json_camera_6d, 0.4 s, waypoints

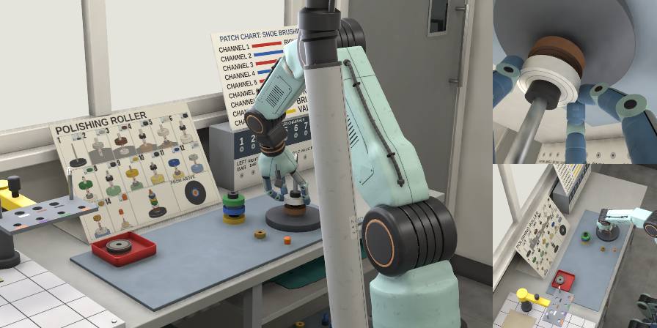R 98 78 1720, 22 76 61, -86 -14 48, 36, tips 0 -59 152, 7 6 147, -8 6 147. Base. Camera 1457, 0 -96 -29
{"arm": {"position": [0.098, 0.078, 1.720], "rotation": [-0.453, 0.636, -0.624, -0.864, -0.143, 0.482], "gripper": 0.036, "thumb": [0.000, -0.059, 0.152], "index": [0.007, 0.006, 0.147], "middle": [-0.008, 0.006, 0.147]}, "base": [0.000, 0.000, 0.000]}

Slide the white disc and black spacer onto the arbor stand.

{"arm": {"position": [0.097, 0.079, 1.720], "rotation": [-0.454, 0.635, -0.625, -0.865, -0.144, 0.481], "gripper": 0.048, "thumb": [0.000, -0.071, 0.149], "index": [0.010, 0.008, 0.147], "middle": [-0.011, 0.008, 0.147]}, "base": [0.000, 0.000, 0.000]}
